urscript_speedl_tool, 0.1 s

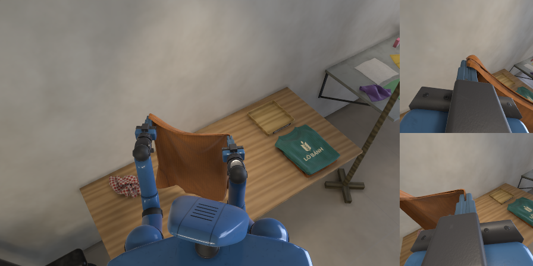R 99 1227 981, -9 16 98, 100 0 9, 3. L -287 1227 1119, 5 10 99, 100 0 -5, 2. Base. Camera 2741, -2 77 64, 100 3 0

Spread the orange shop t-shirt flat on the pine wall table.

speedl(in_tool([-0.046, -0.124, -0.064, 0.00, -0.11, 0.02]), a=5) # right
rq_move(254) # right
speedl(in_tool([-0.024, -0.050, 0.107, 0.00, 0.00, 0.00]), a=5) # left
rq_move(255) # left
set_base([0.000, 0.000, 0.00])
